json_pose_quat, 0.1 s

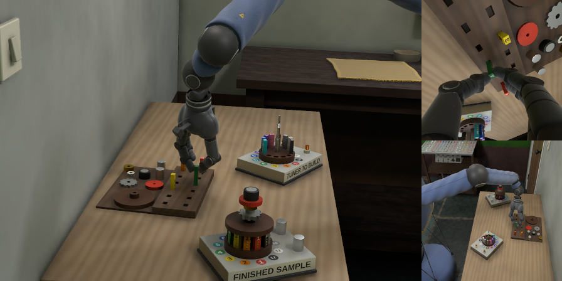R 851 -31 74, -2 -31 -95, 76 -62 19, 15, tips 0 -12 177, 15 11 178, -15 39 178. Base. Camera 789 1602 718, 2 -94 -33, -100 -3 4
{"arm": {"position": [0.851, -0.031, 0.074], "rotation": [0.138, 0.898, 0.412, -0.072], "gripper": 0.015, "thumb": [0.000, -0.012, 0.177], "index": [0.015, 0.011, 0.178], "middle": [-0.015, 0.039, 0.178]}, "base": [0.000, 0.000, 0.000]}

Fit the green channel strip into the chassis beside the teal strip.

{"arm": {"position": [0.848, -0.033, 0.104], "rotation": [0.134, 0.917, 0.369, -0.079], "gripper": 0.000, "thumb": [0.000, -0.008, 0.175], "index": [0.015, 0.005, 0.176]}}
